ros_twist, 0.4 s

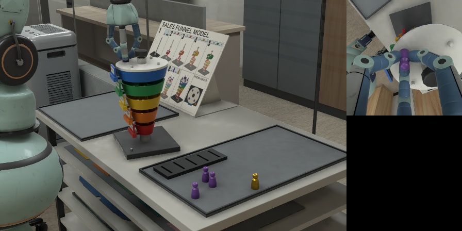R 336 86 1054, 3 1 -100, 50 -87 0, 10, tips 0 -14 145, 12 8 145, -9 5 145. Base. Camera -327 -1188 1389, 51 79 -34, 83 -55 -3

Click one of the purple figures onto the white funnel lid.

twist: {linear: {x: -0.001, y: 0.000, z: 0.016}, angular: {x: 0.00, y: 0.00, z: 0.00}}
gripper: {position: 0.008}
thumb: {thumb_x: 0.000, thumb_y: -0.031, thumb_z: 0.025}
index: {index_x: 0.035, index_y: 0.019, index_z: 0.042}
middle: {middle_x: -0.035, middle_y: 0.019, middle_z: 0.042}
cmd_vel: {linear: {x: 0.000, y: 0.000}, angular: {z: 0.000}}
